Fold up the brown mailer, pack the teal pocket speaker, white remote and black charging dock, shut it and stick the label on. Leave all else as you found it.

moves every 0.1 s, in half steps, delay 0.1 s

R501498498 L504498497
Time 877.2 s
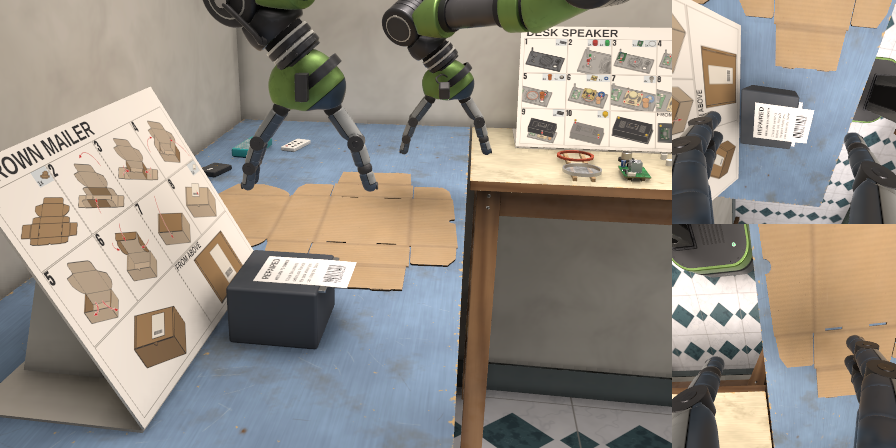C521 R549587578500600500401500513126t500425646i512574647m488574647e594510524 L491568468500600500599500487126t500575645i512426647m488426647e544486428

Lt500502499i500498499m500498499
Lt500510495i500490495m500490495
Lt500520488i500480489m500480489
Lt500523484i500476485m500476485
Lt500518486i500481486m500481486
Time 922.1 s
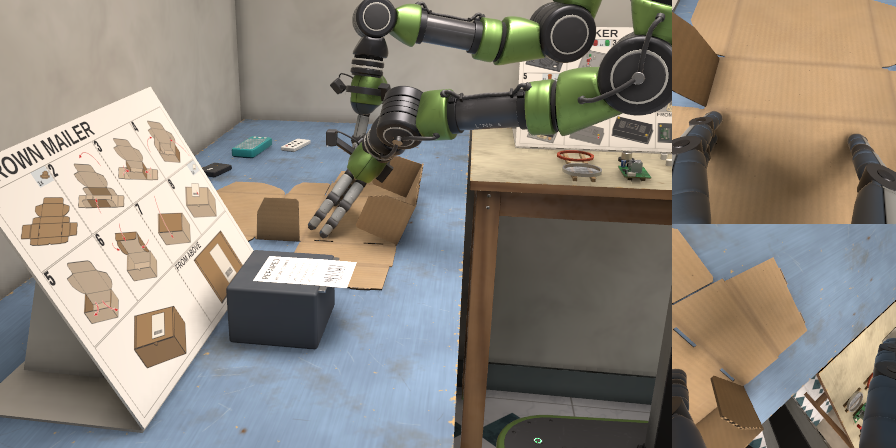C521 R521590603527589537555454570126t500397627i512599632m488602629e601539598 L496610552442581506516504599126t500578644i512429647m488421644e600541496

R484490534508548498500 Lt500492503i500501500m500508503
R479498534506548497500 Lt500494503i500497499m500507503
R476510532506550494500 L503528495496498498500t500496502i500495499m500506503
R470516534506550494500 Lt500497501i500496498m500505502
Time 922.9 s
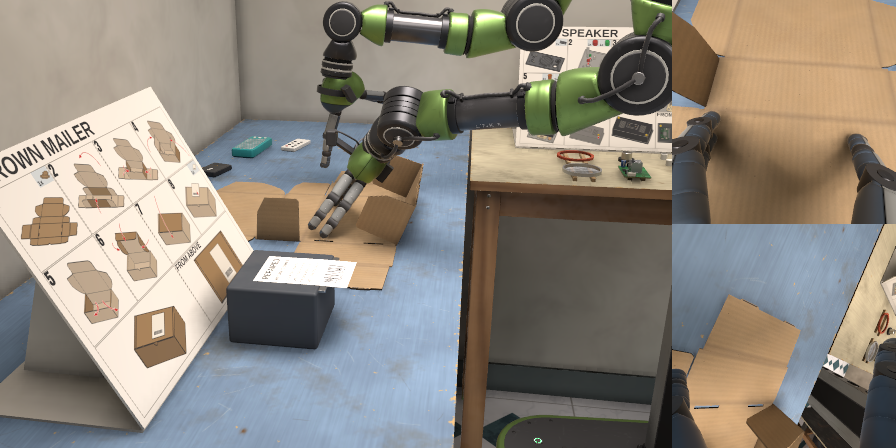C521 R514594614549584521579446529126t500397627i512599632m488602629e586533602 L496610552442581506516504599126t500578644i512425646m488421644e600541496

R482542517 Lt500495502m500506502
R492536507 Lt500496502m500505502
R497532501 Li500499500
R497524489 Lt500497502
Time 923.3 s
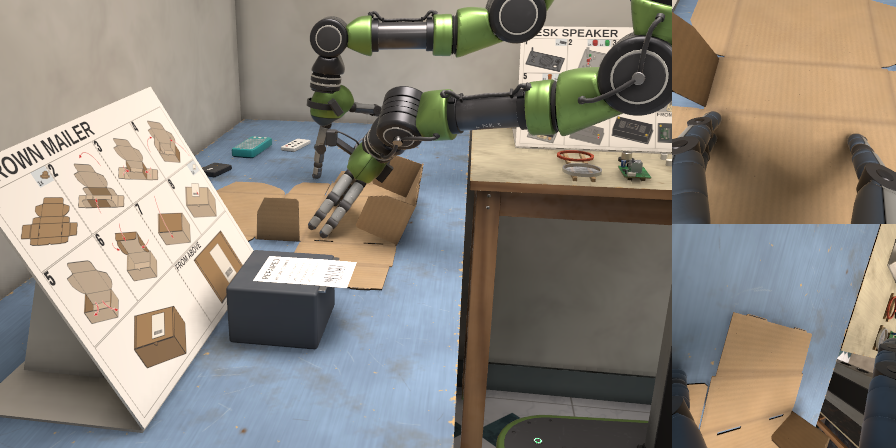C521 R512601616552584517581445522126t500397627i512599632m488602629e581531603 L496610552442581506516504599126t500578644i512426646m488421644e600541496

R496516478 Lt500498501m500504502
R495508475 Li500499500
R497506480 Lm500503502
R499506486
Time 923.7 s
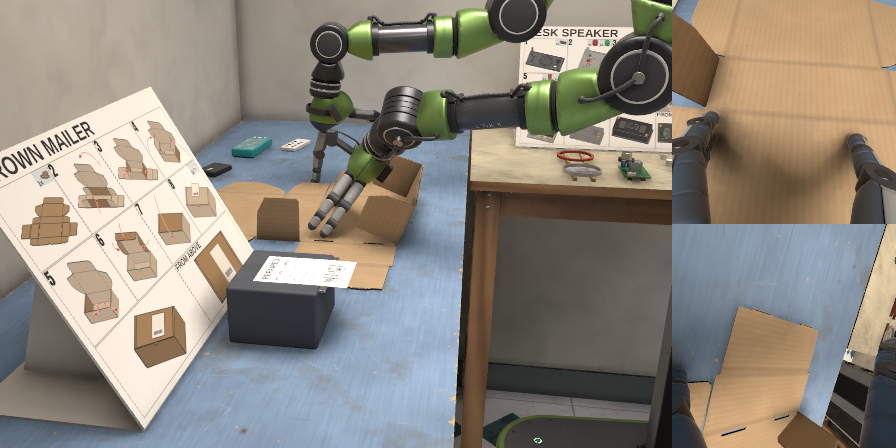C521 R511601614551584517582446520126t500398628i512599632m488602629e581531602 L496610552442581507516504599126t500578644i512424646m488420644e600541496

hold
Rt500498498 Lt500499500i500500499
hold
Rt500497497
Lt500497501i500501500m500505502
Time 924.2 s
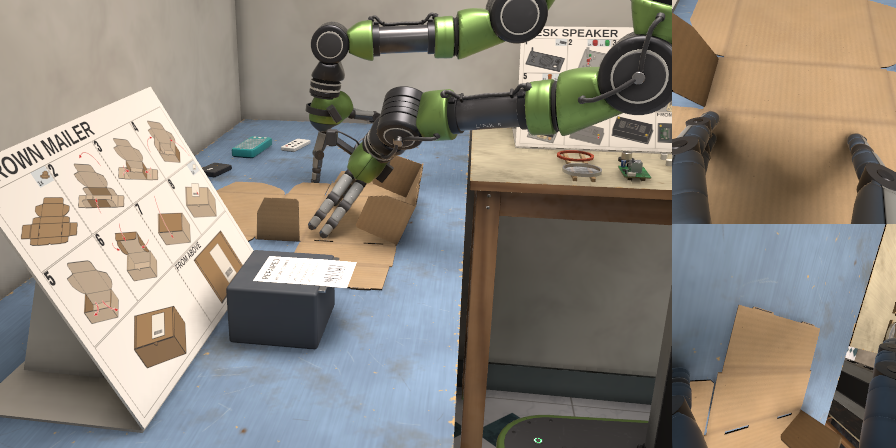C521 R511601613551585517582447519126t500399628i512599632m488602629e581531602 L496610553442581506516504599126t500578643i512425645m488420644e600541496

Rt500497496 Lt500496502i500501501m500506502
R499504493t500496496 Lt500497502m500505502
R498504495494494494500t500496496 Lt500498501
R499506497486494497500t500494495
R500508500476494498500 Lt500494503i500503501m500507503
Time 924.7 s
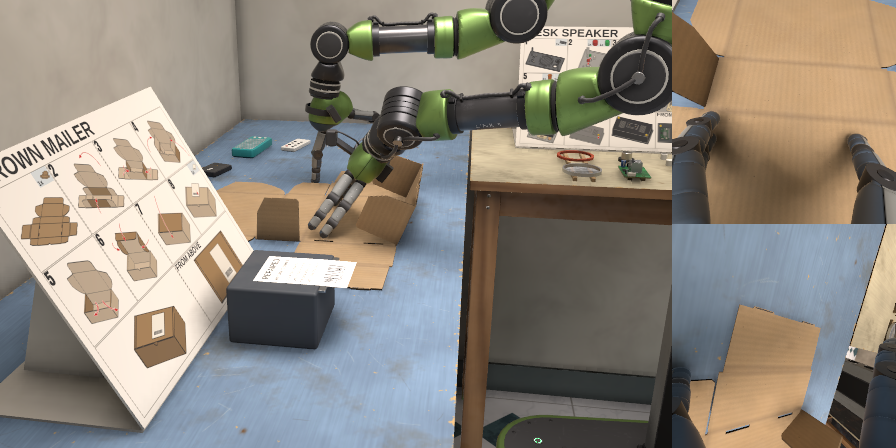C521 R511602614551585515582447520126t500399628i512599632m488602629e581531602 L496610552442581506516504599126t500578643i512425646m488420644e600541496

R501508503470494502500t500494494 Lt500491504i500505502m500509504
R501508503465492502500t500494494 Lt500489505i500505502m500511505
R501508503464492504500t500494494 Lt500492503i500502501m500509504
R500508500464492504500 Lt500495502i500499499m500508503
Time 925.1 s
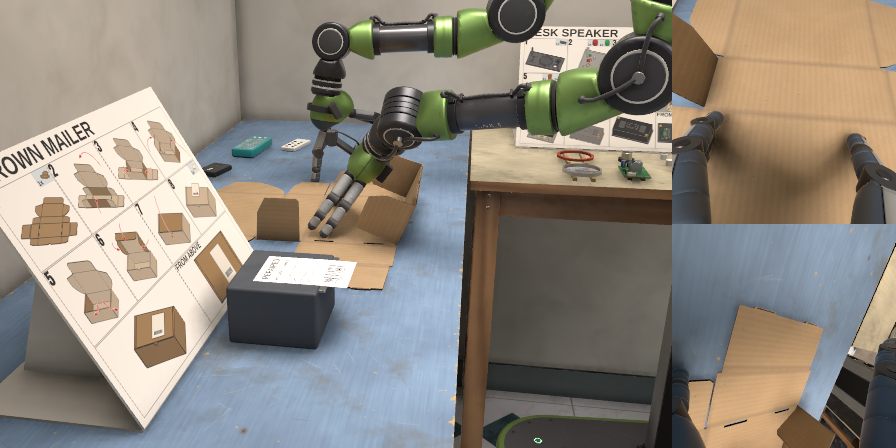C521 R511603615549587503583452527126t500399628i512599632m488602629e582531606 L496610553442581507516503599126t500577644i512430648m488419643e600541496

R501506498464492504500t500493494 Lt500497501i500497498m500507503
R500504496466492504500 Lt500498501i500496498
R498502495469492504500t500495495 Lt500499501m500506503
R498500495471494503500
